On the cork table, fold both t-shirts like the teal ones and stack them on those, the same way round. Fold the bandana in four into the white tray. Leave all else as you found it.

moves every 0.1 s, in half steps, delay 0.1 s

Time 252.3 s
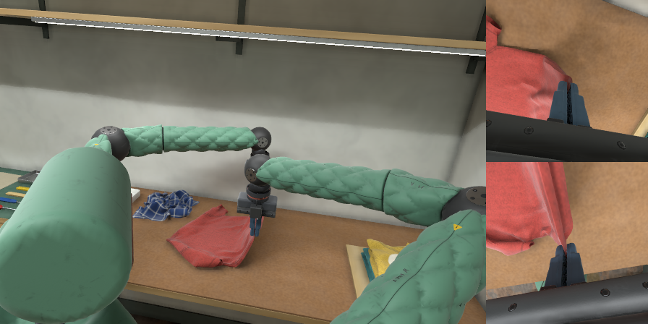C520 R518634460502600510599499485003e605561366 L527634533513599503598487485003e401581490

R456434502504500499500 L460434503499500485500e461494499
R456430502506500499500 L456430504498500483500e453494497
R454430502506500499500 L456432504497500485500
R456432502506500499500e470472515 L460430503497500485500
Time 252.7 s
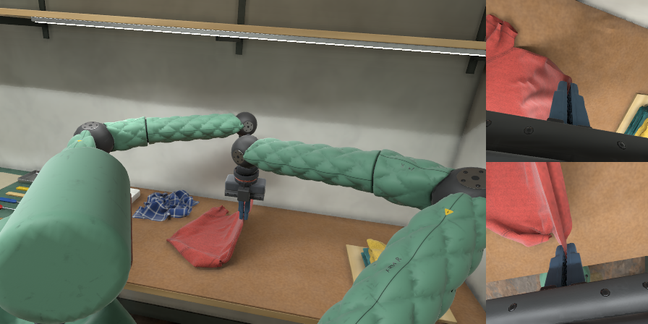C520 R509621461502599514599500485003e600554368 L518621535524597502596477485003e389578489

R458430504506500499500e470470514 L460432503497500485500
R456432502506500499500e468472515 L458430504498502483500
R454432502506500499500e468472515 L458430503498502483500
R456432502508500500500e468474515 L458430503497500485500
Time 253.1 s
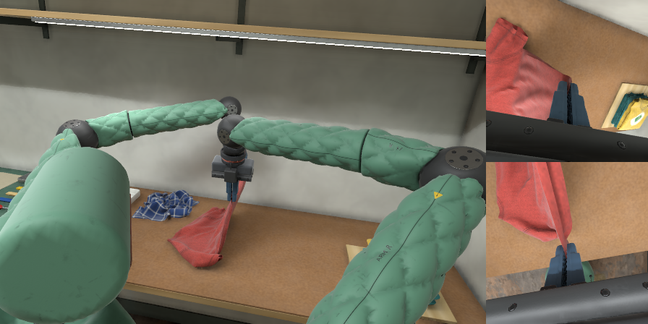C520 R499607462503598518599500485003e593546369 L509606536535594500593466485003e377577487

R458430503506500499500e466474515 L460430503497500485500
R457430500506500499500e464474514 L460430503497500485500
R457432500506500499500e464474514 L460432503498500483500
R467438500509500498500 L469436501498500483500
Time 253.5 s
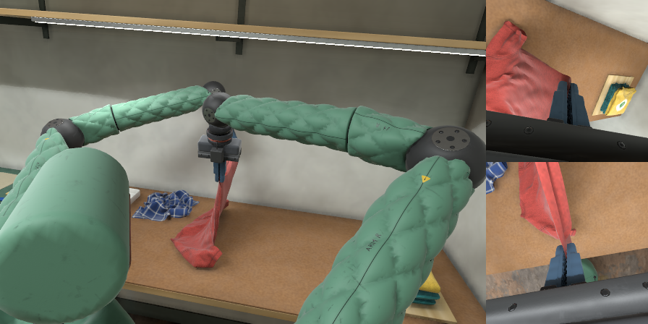C520 R490592463504597522599500485003e586538370 L501592537545589498588456486003e367577485

R477440501509500498500 L477440501498500483500
R484444500508500500500 L484442498498502483500
R485444501506500499500 L484444500498502483500e486504497
R482442500508500500500 L484442500498500483500e488504497
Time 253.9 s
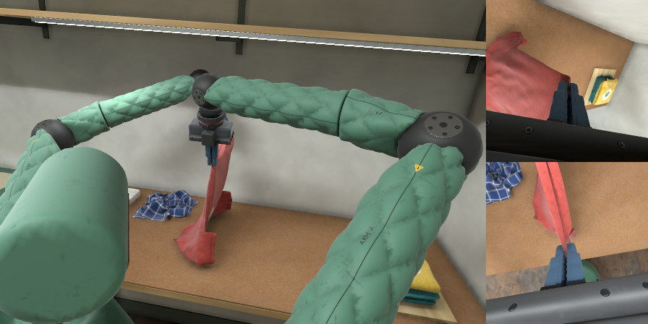C520 R485581464504596528599500485003e581532369 L495580538555583497582445486003e361577484

R480442497509500498500 L482442500498500483500e488506497
R482444498509500498500 L482442500498500483500
R482442500509500498500e477482503 L482440500498500483500
R482444500506500499500e477482503 L484444500498500483500
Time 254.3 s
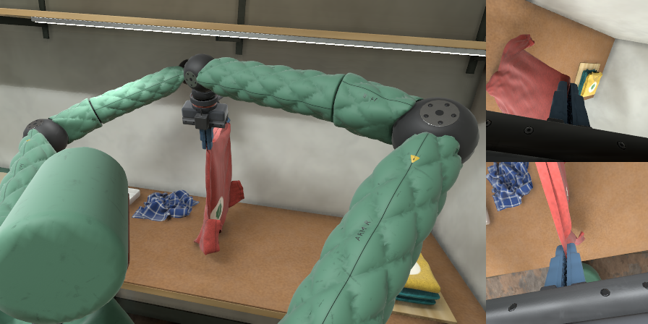C520 R480569465505594533599500485003e577527368 L491569539565576495575435487003e356577482

R484446498506500499500e477484503 L484446500498500483500
R490464498 L490464498498500489500
L497484497
hold
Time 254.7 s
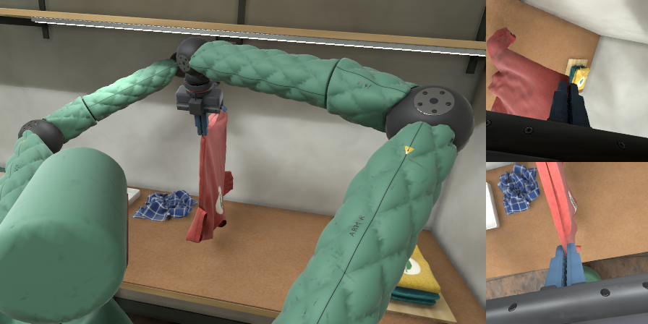C520 R477560465506593537599500485003e573523366 L488560539572569494569428488003e354577481

hold
hold
hold
R500496492 L499494494
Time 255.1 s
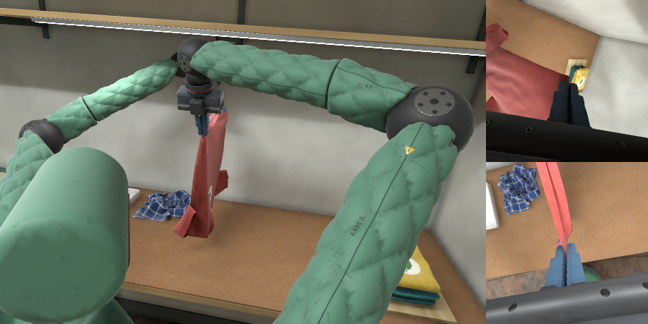C520 R478561465506593536599500485003e573523366 L488560539572570494569428488003e354578481

L502494492
L503496495
hold
hold
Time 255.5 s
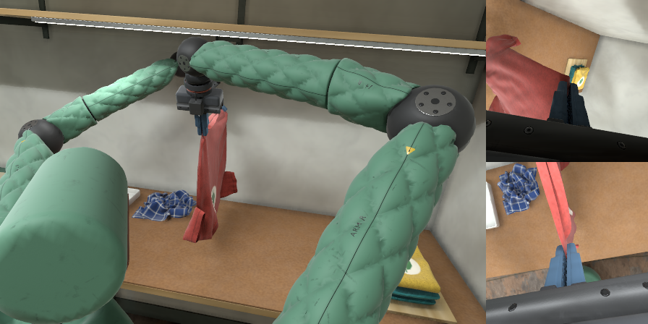C520 R478561465506593537599500485003e573523366 L489560539572570494569428488003e354577481

hold
hold
hold
hold
